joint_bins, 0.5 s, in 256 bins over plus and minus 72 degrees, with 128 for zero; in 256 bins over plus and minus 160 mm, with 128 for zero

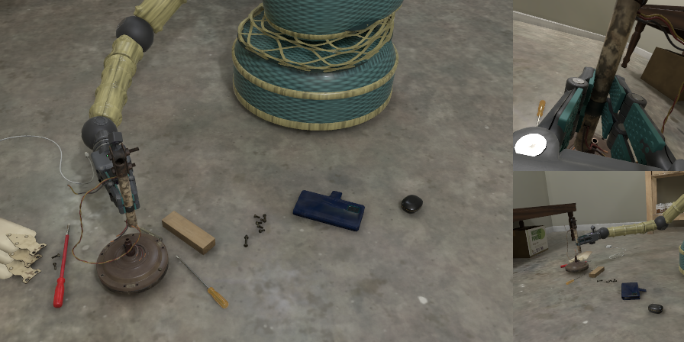R joints 45 24 125 76 125 24 -78, 922 82 215, 46 89 -8, 89 -46 0, 19. Torso joints 40. Camera 1393 781 1002, -60 -44 -66, -59 80 0

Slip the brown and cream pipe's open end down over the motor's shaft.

129 125 130 123 128 130 125 1 128
